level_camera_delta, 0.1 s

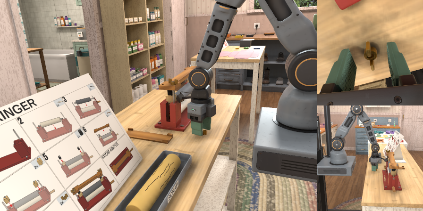R 129 396 840, 0 100 0, 62 0 78, 46. Base. Camera 420, -2 34 94, 100 6 0

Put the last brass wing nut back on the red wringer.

R500500500500500500460
